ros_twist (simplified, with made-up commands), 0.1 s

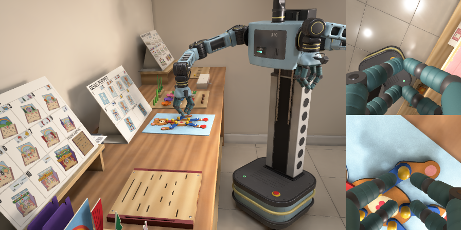R 581 -149 823, 1 3 -100, -97 24 0, 14, tips 19 -15 131, 19 15 131, -19 15 131, -19 -15 131. L 340 354 1004, 0 0 -100, 91 -41 0, 0, tips 19 7 130, 19 -6 131, -19 -8 131, -19 5 130. Base. Camera 1392 944 1343, -52 -77 -37, -81 58 -7

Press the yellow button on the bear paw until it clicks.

right_twist: {linear: {x: 0.003, y: 0.007, z: -0.017}, angular: {x: 0.00, y: 0.00, z: 0.00}}
right_gripper: {position: 0.006}
right_thumb: {thumb_x: 0.000, thumb_y: 0.025, thumb_z: 0.000}
right_index: {index_x: 0.000, index_y: -0.030, index_z: 0.000}
right_middle: {middle_x: 0.000, middle_y: -0.022, middle_z: 0.000}
right_ring: {ring_x: 0.000, ring_y: 0.028, ring_z: 0.000}
left_twist: {linear: {x: 0.000, y: 0.000, z: 0.000}, angular: {x: 0.00, y: 0.00, z: 0.00}}
left_gripper: {position: 0.000}
left_thumb: {thumb_x: 0.000, thumb_y: 0.000, thumb_z: 0.000}
left_index: {index_x: 0.000, index_y: 0.000, index_z: 0.000}
left_middle: {middle_x: 0.000, middle_y: 0.000, middle_z: 0.000}
left_ring: {ring_x: 0.000, ring_y: 0.000, ring_z: 0.000}
cmd_vel: {linear: {x: 0.000, y: 0.000}, angular: {z: 0.00}}
